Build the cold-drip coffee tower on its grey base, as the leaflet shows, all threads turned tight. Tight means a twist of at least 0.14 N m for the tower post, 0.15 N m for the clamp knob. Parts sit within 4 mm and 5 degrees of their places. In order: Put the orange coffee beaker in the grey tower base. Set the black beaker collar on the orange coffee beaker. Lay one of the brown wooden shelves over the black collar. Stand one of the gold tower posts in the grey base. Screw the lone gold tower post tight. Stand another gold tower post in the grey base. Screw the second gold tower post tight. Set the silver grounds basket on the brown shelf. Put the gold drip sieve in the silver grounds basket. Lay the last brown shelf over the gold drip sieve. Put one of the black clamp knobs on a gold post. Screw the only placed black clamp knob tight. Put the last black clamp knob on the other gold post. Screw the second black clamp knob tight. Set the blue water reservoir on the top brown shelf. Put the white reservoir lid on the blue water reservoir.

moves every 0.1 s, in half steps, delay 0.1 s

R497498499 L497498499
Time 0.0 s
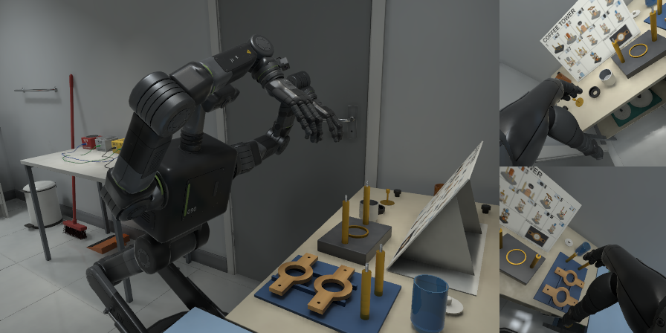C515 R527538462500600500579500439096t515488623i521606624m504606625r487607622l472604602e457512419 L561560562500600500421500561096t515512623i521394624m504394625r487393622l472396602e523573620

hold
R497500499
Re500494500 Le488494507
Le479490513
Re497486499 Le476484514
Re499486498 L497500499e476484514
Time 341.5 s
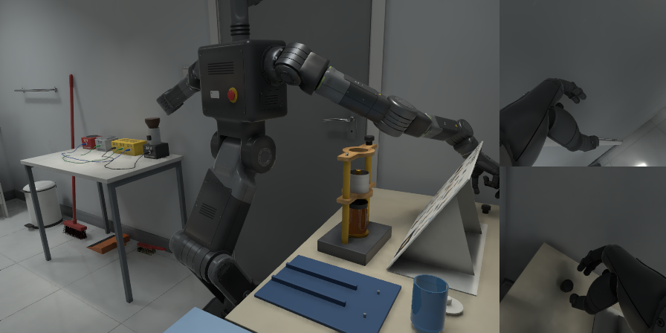C515 R692605526500600500579500439042t515518624i524575626m506576626r490540566l479539560e603536506 L487538694500600500431500428071t515496624i524411626m506410626r490460566l478461559e406529656

R502530501
R504546502
R504552502
R501546503
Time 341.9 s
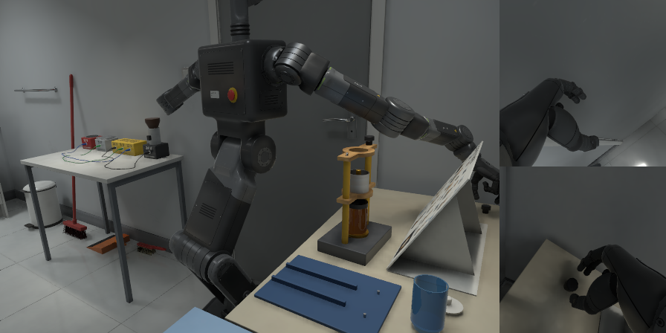C515 R692612526499600500579500439042t515518624i524575626m506576626r490540566l479539560e603537510 L487538694500600500431500428071t515496624i524411626m506410626r490460566l478461559e406529656

R499538502
R500520500
hold
hold
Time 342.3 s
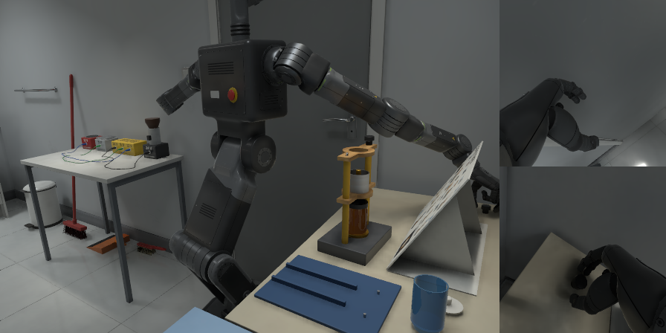C515 R692618526500600500579500439042t515518624i524575626m506576626r490540566l479539560e603538518 L487538694500600500431500428071t515496624i524411626m506410626r490460566l478461559e406529656

hold
Rt500503500i500497500m500496500
Rt500505500i500494500m500494500
Rt500505500m500494500
Rt500505500i500494500m500494500
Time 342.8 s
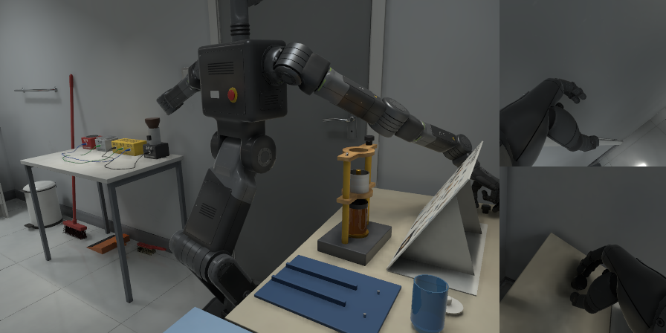C515 R692618526500600500579500439034t515522624i524571626m506571626r490540566l479539560e603538519 L487538694500600500431500428071t515496624i524411626m506410626r490460566l478461559e406529656

Rt500504500i500494500m500494500
Rt500504500i500494500m500494500
Rt500504500i500494500m500494500
Rt499500500i500494500m500499500
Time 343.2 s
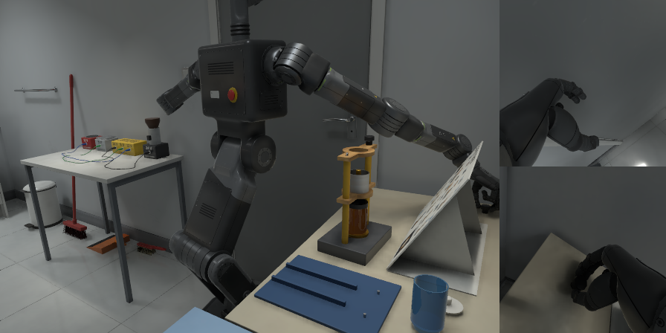C515 R692618526500600500579500439023t515526625i524564626m506564626r490540566l479539560e603538519 L487538694500600500431500428071t515496624i524411626m506410626r490460566l478461559e406529656

Rt500504499i500498499m500498499
Rt501510497i499497498m500496497r500500498l500501498
Rt502515496i499496498m500494497r500500497l501500497
Rt501511498l501500497
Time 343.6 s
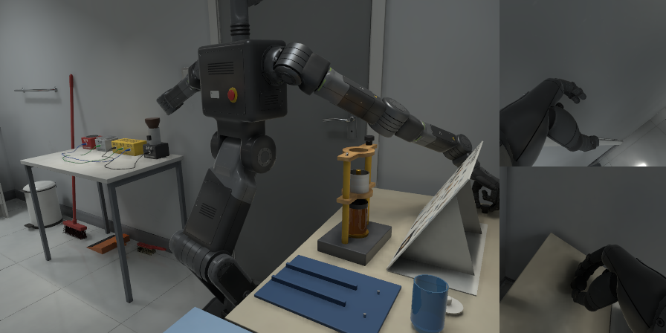C515 R692618526500600500579500439021t515527624i524563625m507563625r490540565l479539559e603538519 L487538694500600500431500428071t515496624i524411626m506410626r490460566l478461559e406529656

Rt501510498r500500497l501500497
Rr500500497
Rt501511497r500500497l500500498
Rr500500497l500500498
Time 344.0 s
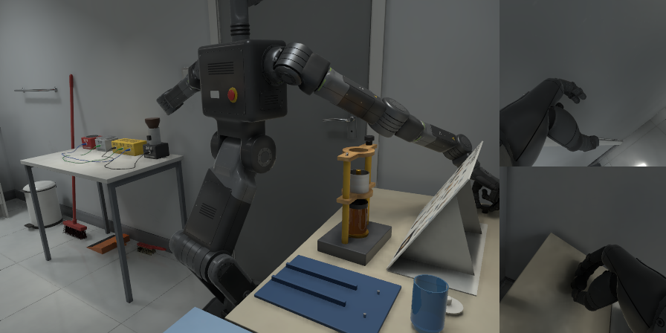C515 R692618526500600500579500439021t515527624i524563625m507563625r491540561l480539555e603538519 L487538694500600500431500428071t515496624i524411626m506410626r490460566l478461559e406529656

Ri499494498l500500498
Rt501511497m499494498r499501497l500501498
R500490500t501512497
R500474500l500501499
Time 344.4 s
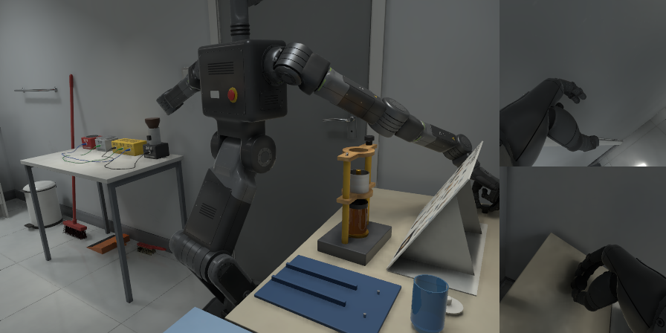C515 R692618526500600500579500439021t515527624i524562625m506563625r490541558l479540552e603538519 L487538694500600500431500428071t515496624i524411626m506410626r490460566l478461559e406529656

R501448498r500501499l500501499
R500424500
R498404499e507470431
R500388500t501514496i498493498m500493497r500502499l500501499
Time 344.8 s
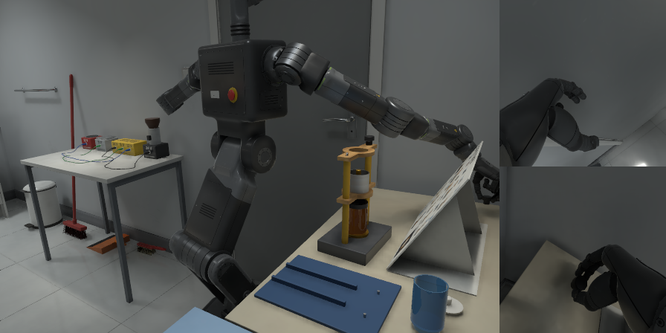C515 R692608526500600500579500439021t515527624i524562625m506563625r490542557l478541551e603537511 L487538694500600500431500428071t515496624i524411626m506410626r490460566l478461559e406529656

R500380500
R502376501
R499378502i499493498
R497378503
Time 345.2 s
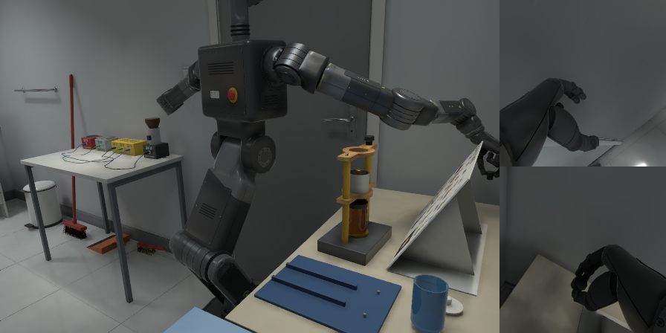C515 R692585526500600500579500439020t515527624i523563625m506563625r490543556l478542551e605530500 L487538694500600500431500428071t515496624i524411626m506410626r490460566l478461559e406529656

R487380510
R477384514
R461394525e505466478
R446404536
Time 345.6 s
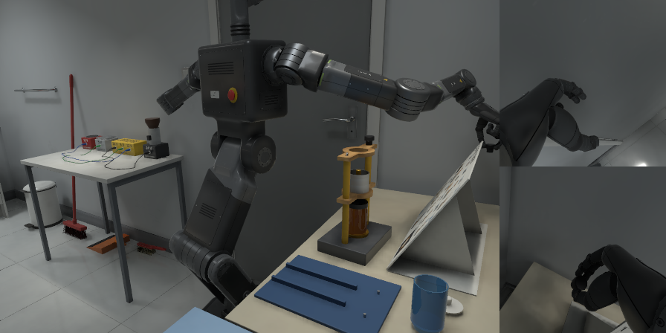C515 R689563528500600500579500439020t515527624i524563625m506563625r490543556l478542551e606523495 L487538694500600500431500428071t515496624i524411626m506410626r490460566l478461559e406529656

R429418546
R420430553
R411444558
R408456561
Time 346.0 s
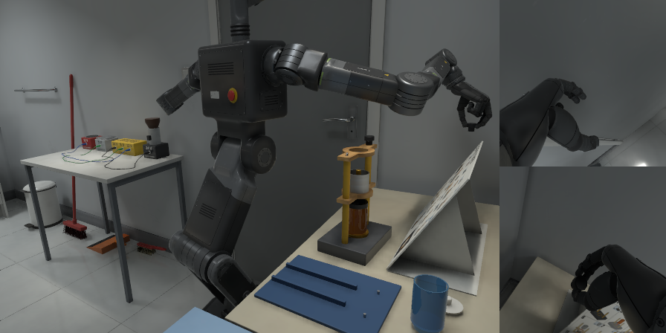C515 R676548536501600500579499439020t515527624i524563625m506563625r490543556l478542551e607519492 L487538694500600500431500428071t515496624i524411626m506410626r490460566l478461559e406530656

R409468562e506492511
R415478558e512460503
R431486547e513440495
R448494532e510446496
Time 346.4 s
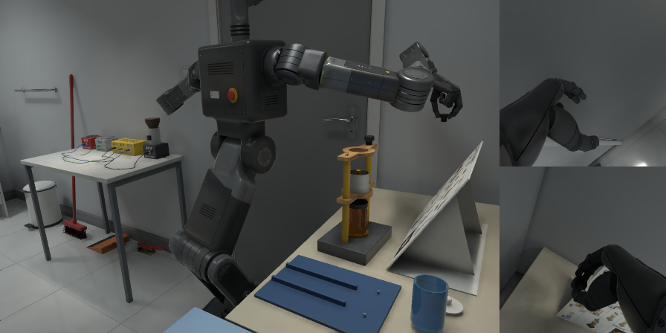C515 R661542546501600500580499440020t515527624i524563625m506563625r490543556l478542551e608517493 L487538694500600500431500428071t515496624i524411626m506410626r490460566l478461559e406529656

R468498519e507462499
R485500511
hold
hold
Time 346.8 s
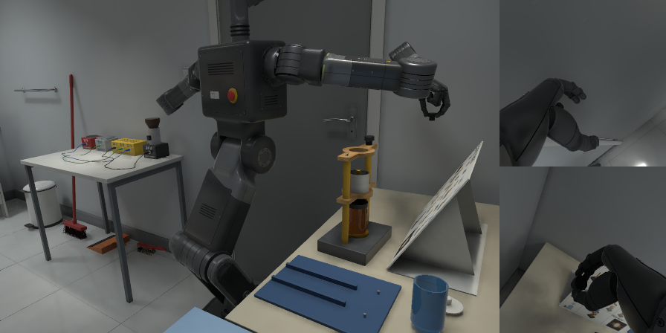C515 R653542551500600500579500439020t515527624i524563625m506563625r490543556l478542551e609509493 L487538694500600500431500428071t515496624i524411626m506410626r490460566l478461559e406530656

hold
B499500499
B495498493
B486495480
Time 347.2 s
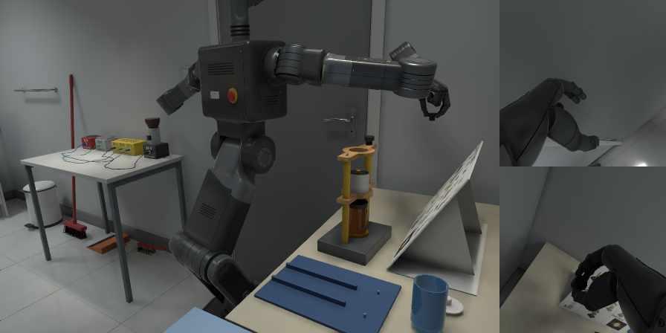C515 R653542550500600500579500439020t515527624i524563625m506563625r490543556l478542551e609509492 L487538694500600500431500428071t515496624i524411626m506410626r490460566l478461559e406530656

B474492465
B463489451
B455486441
B449485432
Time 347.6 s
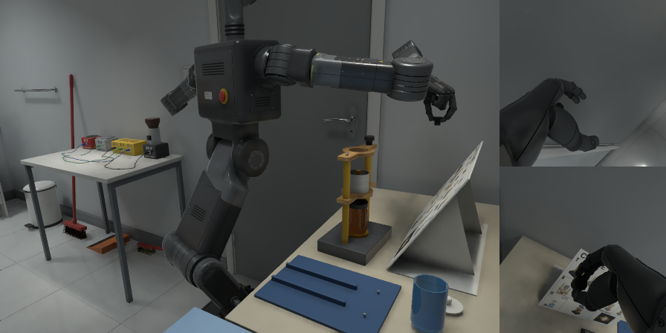C515 R645542523499600499572500431020t515527624i524563625m506563625r490543556l478542551e597509474 L496538684500600500423500436071t515496624i524411626m506410626r490460566l478461559e409530655

B445485426
B442484423
B443484424
B445485427
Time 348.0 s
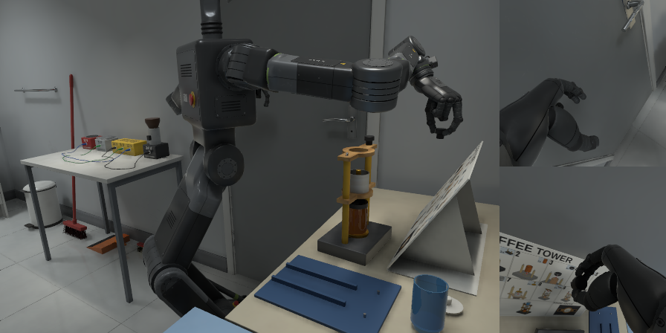C515 R619542472499600500556500417020t515527624i524563625m506563625r490543556l478542551e564509436 L507538661500600500411500454071t515496624i524411626m506410626r490460566l478461559e417530652

B449486432
B457487443
B466490454
B476493467
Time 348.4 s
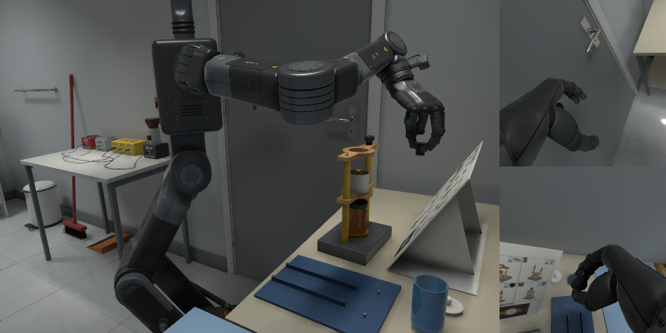C515 R587541433500600500540500408020t515527624i524563625m506563625r490543556l478542551e525509407 L513538640501600500404501471071t515496624i524411626m506410626r490460566l478461559e424529647

B487496482
hold
Rm500494498
hold
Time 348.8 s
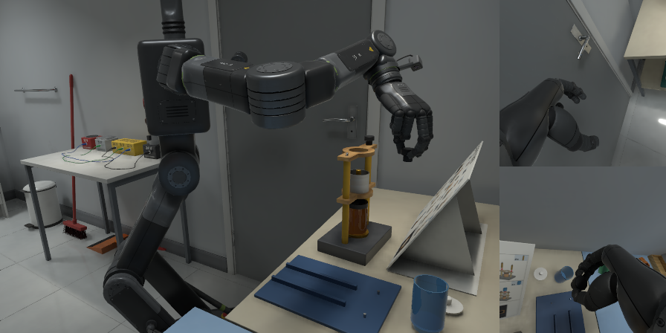C515 R580542425500600500535500406020t515527624i524563625m506563625r490543556l478542551e512509400 L514538635500600500403500475071t515496624i524411626m506410626r490460566l478461559e426529646

hold
hold
hold
hold
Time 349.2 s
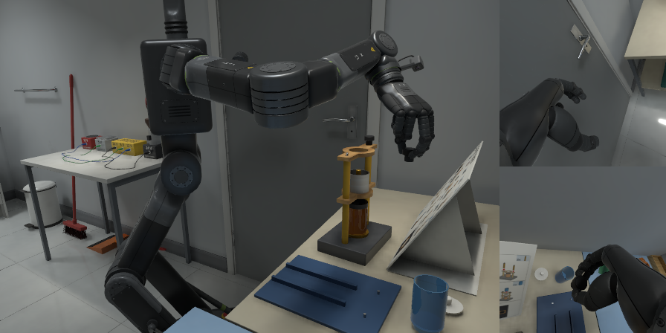C515 R580542426500600500535500406020t515528624i524563625m506563625r490543556l478542551e512509400 L515538635500600500403500475071t515496624i524411626m506410626r490460566l478461559e425530646

hold
hold
R500482500e499484496
R493464505e501466496
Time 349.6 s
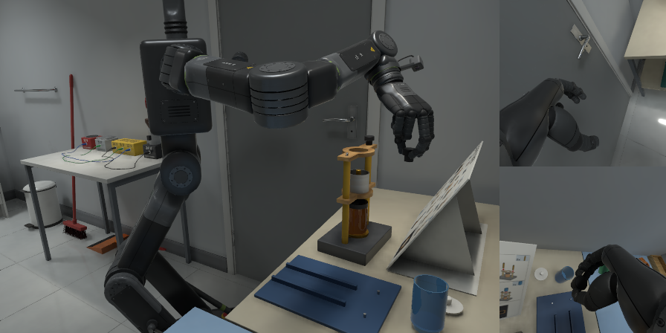C515 R580542426499600500535500406020t515528624i524563625m506563625r490543556l478542551e512509400 L515538635500600500403500475071t515496624i524411626m506410626r490460566l478461559e425530646

R471452523500494498500e494444489
R447454545500484498500e485440484
R428464565500474500500e479446481 Le498500500
R420472578502466500500e484460487
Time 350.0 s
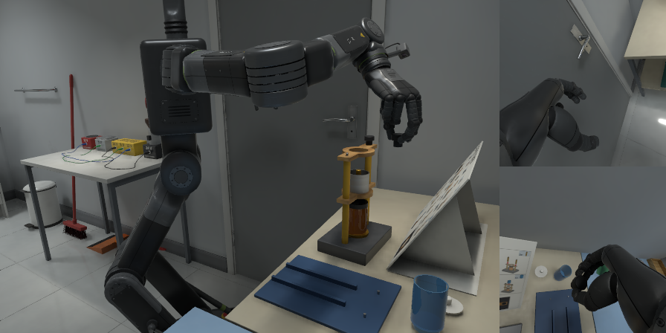C515 R574534431501600500541499409020t515528624i524563625m506563625r490543556l478542551e511500398 L515538635500600500403500475071t515496624i524411626m506410626r490460566l478461559e425530646

R430482593502460500500e500474498
R446492602502458500500e516472513 Le500498500
R468502613502458502500e538462532
R484514614502460502500e548458543
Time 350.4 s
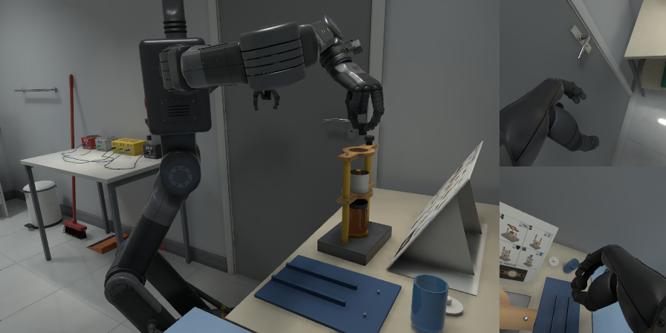C515 R561531448502600500563499422020t515528624i524563625m506563625r490543556l478542551e510494397 L514538635500600500403500475071t515496624i524411626m506410626r490460566l478461559e425529646

R497530602502464502500e548476543
R499544577502470500500e536496533
R499548543502482500500
R499542516
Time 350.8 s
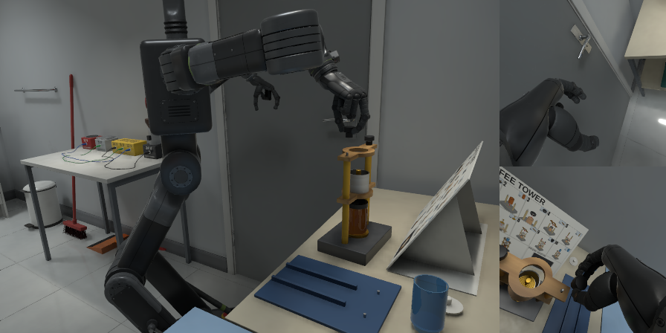C515 R559537466501600501578500438020t515528624i524563625m506563625r490543556l478542551e518489404 L515538636500600500403500475071t515496624i524411626m506410626r490460566l478461559e425529646

R500526500
R500512498500500500500
hold
hold
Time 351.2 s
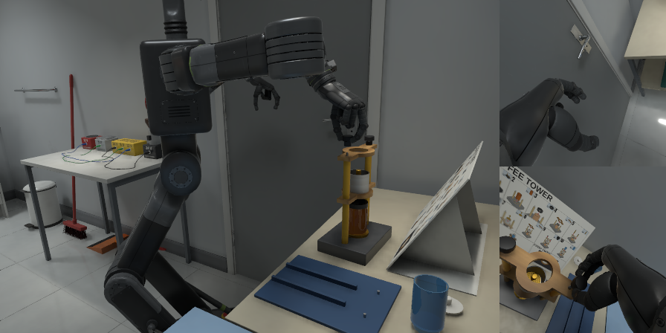C515 R559542467501600501579500439020t515528624i524563625m506563625r490543556l478542551e520491405 L515538635500600500403500475071t515496624i524411626m506410626r490460566l478461559e425529646

hold
R500508498
R500516498
R499520496
R500518498
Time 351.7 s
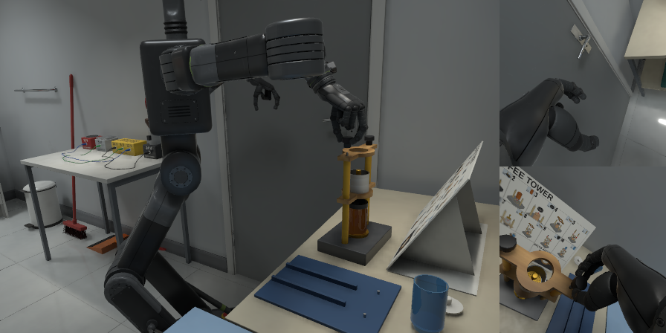C515 R559543467501600501579500439020t515528624i524563625m506563625r490543556l478542551e520492406 L515538635500600500403500475071t515496624i524411626m506410626r490460566l478461559e425529646

R500516498
R500516500
hold
hold
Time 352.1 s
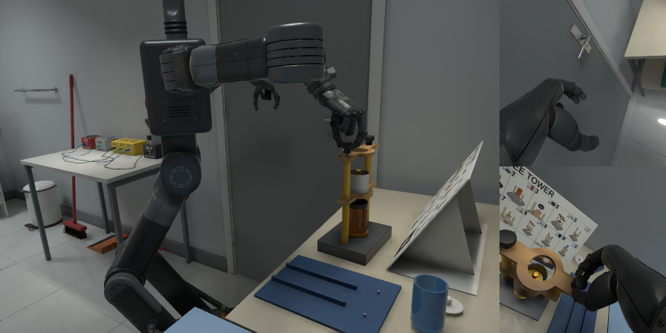C515 R559546467501600501579500439020t515528624i524563625m506563625r490543556l478542551e520493406 L515538635500600500403500475071t515496624i524411626m506410626r490460566l478461559e425529646

hold
R502500498500510500500
R502500498500524500500e517496519
R500500498500546502500e530478536
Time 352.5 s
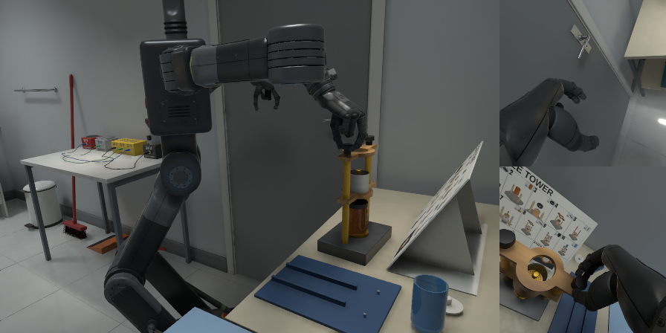C515 R559547467501600501577500436020t515528624i524563625m506563625r490543556l478542551e520494406 L515538635500600500403500475071t515496624i524411626m506410626r490460566l478461559e425529646

R500500498502564502500e536458545
R500500498502576502500e538440557
R500500500500584502500e537432565
R498500500500588502500e531426568
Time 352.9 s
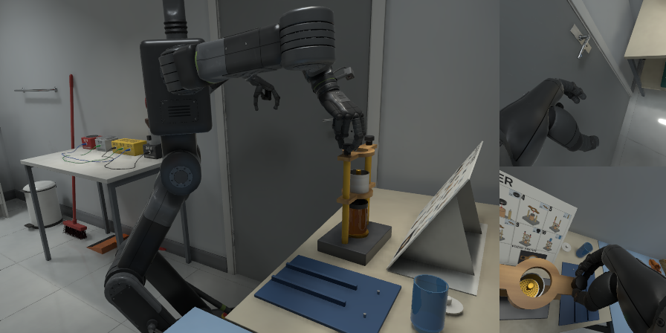C515 R559547467501600502544501410020t515528624i524563625m506563625r490543556l478542551e526487413 L515538635500600500403500475071t515496624i524411626m506410626r490460566l478461559e425529646

R498500500500584502500e522432561
R500498498500554500500
R500498498500526500500e505482517
hold
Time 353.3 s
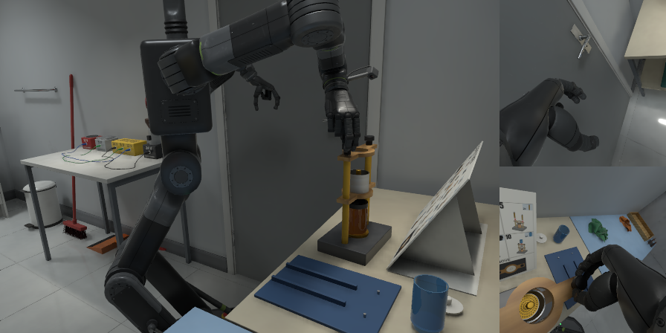C515 R559547467501600501500501400020t515528624i524563625m506563625r490543556l478542551e530475424 L515538635500600500403500475071t515496624i524411626m506410626r490460566l478461559e425529646

hold
hold
R500498500502496500500t501507499i499496499m500496499
R500498500500492500500t499500500i500499500m500499500
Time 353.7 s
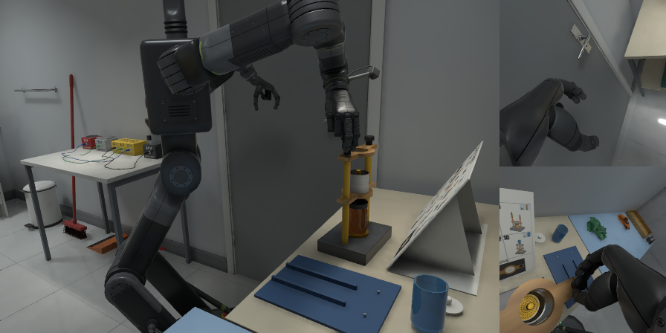C515 R559547467501600501499501400020t515528624i524563625m506563625r490543556l478542551e531475425 L515538635500600500403500475071t515496624i524411626m506410626r490460566l478461559e425529646

R500498502500482502500t500499500i500501500m500501500
R500498502498466502500t500499500i500502500m500502500
R502498502498436502500t500498500i500502500m500502500e485490482
R502498500498410500500t500497500i500502500m500502500
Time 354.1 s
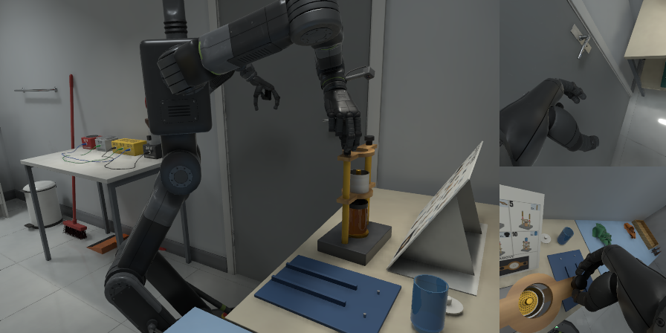C515 R559547467500600501514501401025t515526624i524566626m506566626r490543556l478542551e530474424 L515538635500600500403500475071t515496624i524411626m506410626r490460566l478461559e425529646

R500498498500394500500t500496500i500506500m500506499r500498504l500498503
R498498498500390500500m500506499e445500426
R499500496500390500500m500504499r500498507l501498506
R500500498500390500500m500501500l501500504
